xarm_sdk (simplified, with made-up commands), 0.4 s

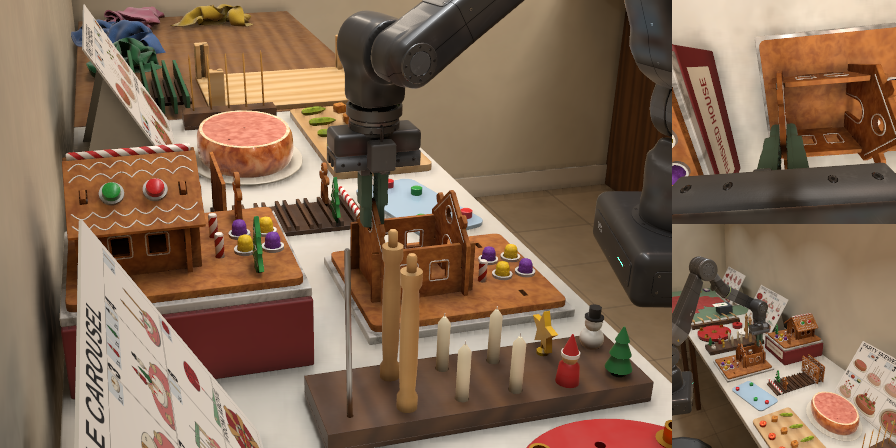R 548 201 122, 0 -1 -100, -96 -28 0, 6. Base. Camera 562 1266 580, 3 -91 -40, -100 -3 0
arm.set_servo_cartesian([548.0, 201.4, 122.1, -179.9, -0.4, -73.8])
arm.set_gripper_position(46)
base.move(0.0, 0.0, 0.0)

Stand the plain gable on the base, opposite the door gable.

arm.set_servo_cartesian([547.9, 201.9, 121.3, -179.8, -0.3, -73.8])
arm.set_gripper_position(154)
base.move(-0.2, -0.2, 0.0)
